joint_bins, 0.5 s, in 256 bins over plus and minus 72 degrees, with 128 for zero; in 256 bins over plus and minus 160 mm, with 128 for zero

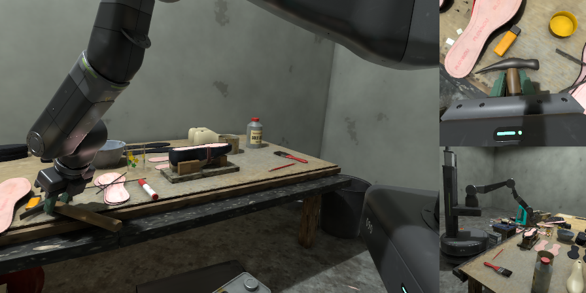R joints 7 81 50 -2 17 2, 820 -166 17, 52 -8 -85, -14 -99 0, 28. Torso joints 207. Camera 289 277 319, 26 -94 -24, -96 -27 3

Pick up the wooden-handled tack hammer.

130 114 140 138 129 120 0 128
